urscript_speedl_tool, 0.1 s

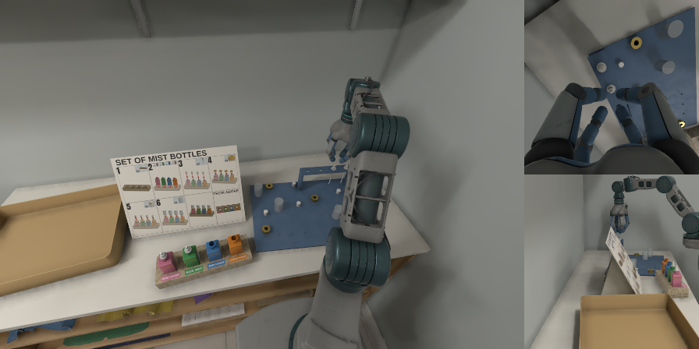R 301 537 658, 0 100 -1, -87 -1 -49, 28, tips 0 -23 158, 24 0 157, 0 24 158, -23 0 157. Base. Camera 720, 0 70 72, 100 0 0

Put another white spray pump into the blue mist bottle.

speedl(in_tool([0.002, -0.005, 0.016, 0.00, 0.00, 0.00]), a=5)
rq_move(211)
set_thumb([0.000, 0.000, 0.000])
set_index([0.000, 0.000, 0.000])
set_middle([0.000, 0.000, 0.000])
set_ring([0.000, 0.000, 0.000])
set_base([0.000, 0.000, 0.00])
